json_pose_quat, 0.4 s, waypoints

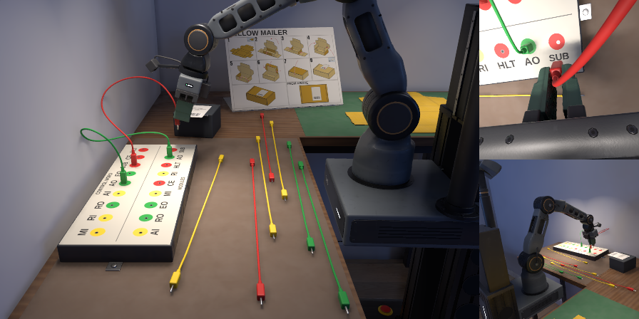R 552 -32 129, 28 2 -96, 5 -100 -1, 11. Base. Camera 373 971 442, 4 -92 -40, -100 -4 0
{"arm": {"position": [0.552, -0.032, 0.129], "rotation": [0.006, -0.989, -0.024, -0.143], "gripper": 0.011}, "base": [0.000, 0.000, 0.000]}

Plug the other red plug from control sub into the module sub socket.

{"arm": {"position": [0.571, -0.031, 0.082], "rotation": [0.003, -0.988, -0.020, -0.152], "gripper": 0.000}}
